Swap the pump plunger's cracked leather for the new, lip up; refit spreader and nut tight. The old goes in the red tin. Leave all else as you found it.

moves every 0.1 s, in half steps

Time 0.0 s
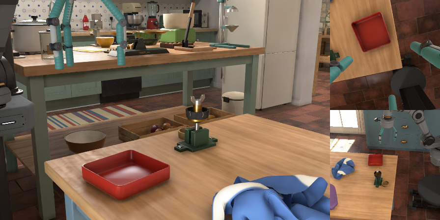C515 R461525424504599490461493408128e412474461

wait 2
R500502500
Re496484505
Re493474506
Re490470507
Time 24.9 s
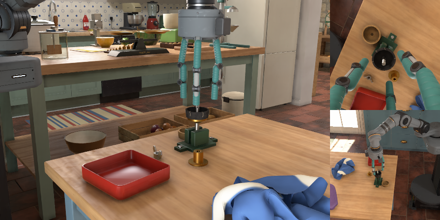C515 R520548459500600499593500536071e462464464

R500550513
R498542499
R499528497503500499478
R501512498
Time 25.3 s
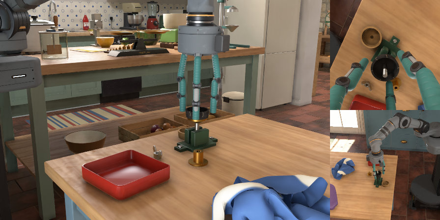C515 R520556460500600500593500537069e464466465

hold
hold
hold
hold
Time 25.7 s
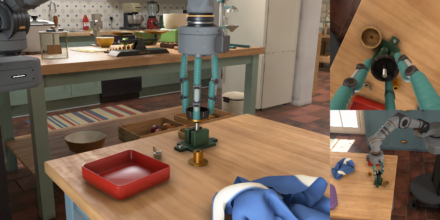C515 R520556459500600500593500537056e464466464

hold
R500500500500500500493
R500500500500500500504
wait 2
R500484500
R500468500
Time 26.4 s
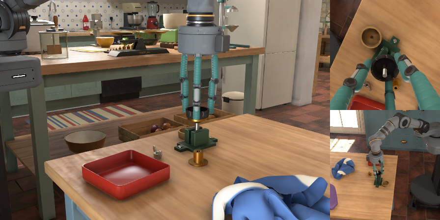C515 R520555459500600500593500537055e464466464

R500456500
R500452500
R499454502
R499462502
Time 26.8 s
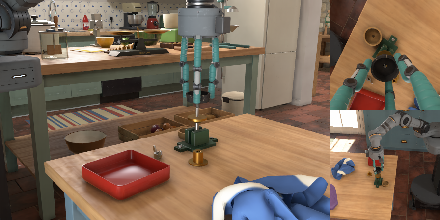C515 R520545460500600500593500537055e462463465

R500478500
hold
hold
hold
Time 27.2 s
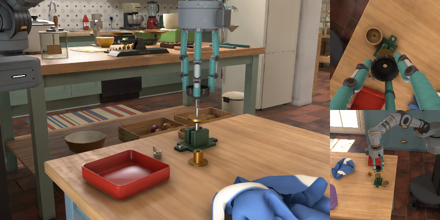C515 R520542460500600500593500537055e462463465

hold
R491494482505500485500
R477490465509500471500
R457488440510502463500e389418431
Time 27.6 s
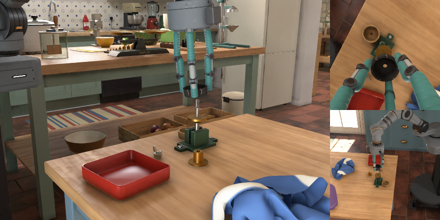C515 R517541455514599504592486537055e454454461

R445494428511502461500
R441502422509500462500
R440506420503500464500
R439508417495502469500
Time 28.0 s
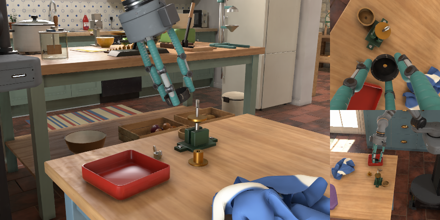C515 R506542441538592507585462536055e430442447

R437512416490504478500
R436522420489504499500
R437534422490504522500
R442550429490502535500
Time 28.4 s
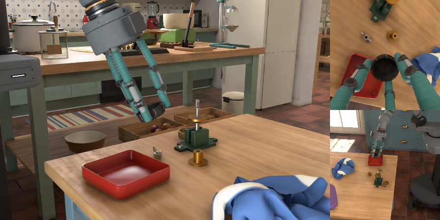C515 R491547422538593499586465537055e420441439

R447560438493502539500
R456564451498502539500
R467564467500502538500
R480552482501500536500
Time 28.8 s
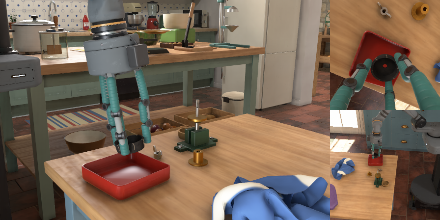C515 R483561413511599499592490537055e432448434

R489536491501500531500
R494518495501502518500
hold
R498500499500500500500
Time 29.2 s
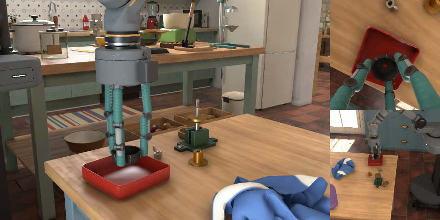C515 R482564412500600500593500536055e440454432

hold
hold
R501520503
R500538504
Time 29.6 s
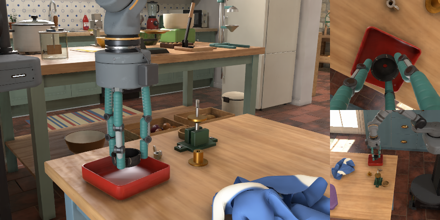C515 R481567412500600500593500537055e440455432

R501544503
R500536500
R498522499
R498510499500500500510
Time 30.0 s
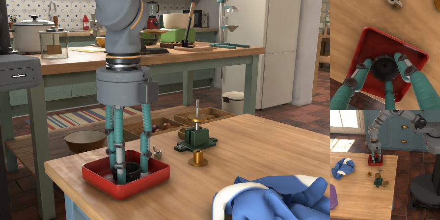C515 R481574412500600500593500537055e443459431

R500504500500500500508
hold
hold
hold
hold
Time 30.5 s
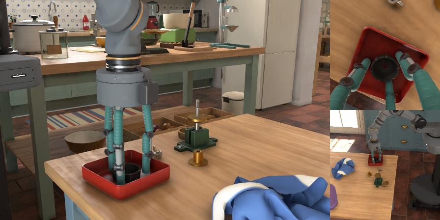C515 R481574412500600500593500537064e444459431

R500478500
R502454501499500497500
R504426502496506489500
R505408504491510481514
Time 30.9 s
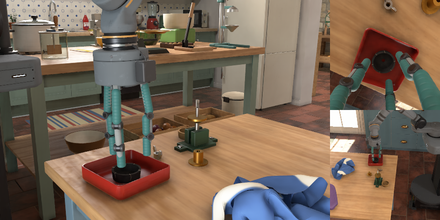C515 R482565412504600499594497535064e439453433

R510402516490512473500
R520406533490512469500
R534424555493512468500
R543444573495512467500
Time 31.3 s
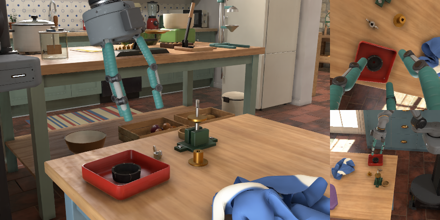C515 R488544421529595489593475526078e423439444

R549466584503510466500
R552484592509508467500
R550494596515508476500
R551500599519508487500
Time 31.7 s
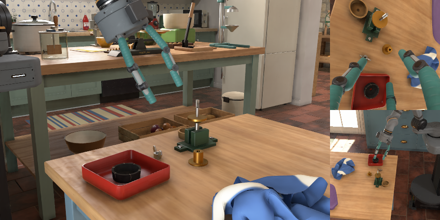C515 R497540439546588492588456519078e420436453

R550502598520508494500
R550500598519508502500
R547500599517508516500e554516540
R545506598513508528500e571526546
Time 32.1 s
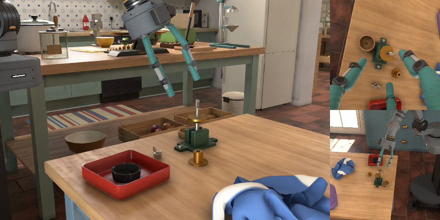C515 R509540463541591502591459506077e429438461

R542522590511510534500e589538554
R538540579506512536500e600552555
R527568552501512536500e601564544
R512586521498512532500e594574530
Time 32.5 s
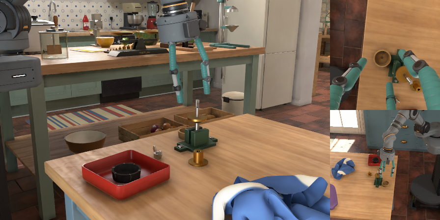C515 R516551477515599503599485496078e450449472

R504586502496512529500e578576518
R500572496495512524500
R500552496498506514500
R500534496
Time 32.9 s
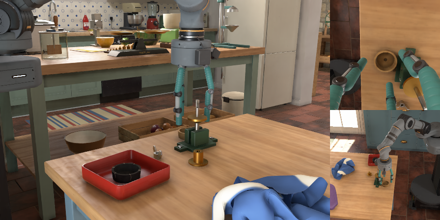C515 R516566476499600500599501490078e464464475

R500516496
hold
hold
hold
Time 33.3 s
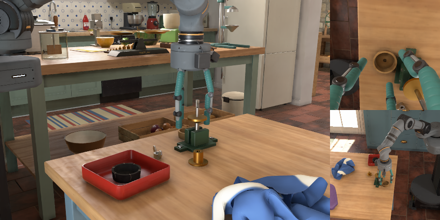C515 R516567476500600500599500490078e465465475

R502518501500502500492
R501536503
R501540503
R502530501500498500478
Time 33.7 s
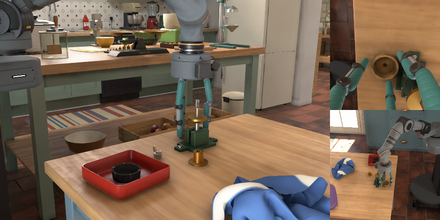C515 R516574476499600500599501489068e467468475

R500516500
hold
hold
hold
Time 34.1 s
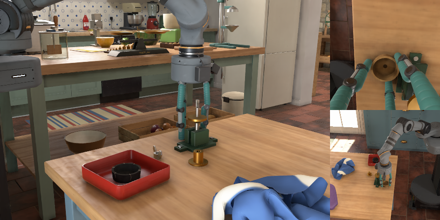C515 R516575476499600500599501490056e467469475

R498478499
R500454500500498500493
R500428500500488500504
R500410500500476500500
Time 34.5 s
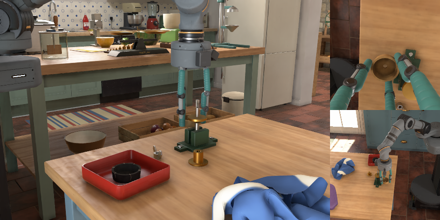C515 R516563476500600500600500496055e464464475

R502400496500468500500
R502400490499468502500
R508412468499468502500
R513432449500468500500
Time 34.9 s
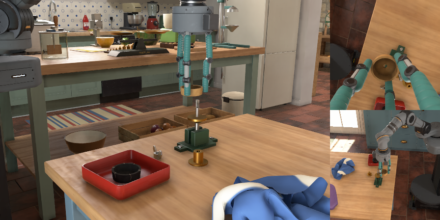C515 R518543472501600499598500520055e460458474

R515466434502468501500
R514496436501468503500
R512516455499468502500
R508522477498470499500
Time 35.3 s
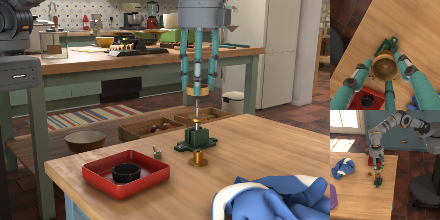C515 R520542460499600500590501543055e462462467

R503514493499482497500
hold
hold
hold
hold
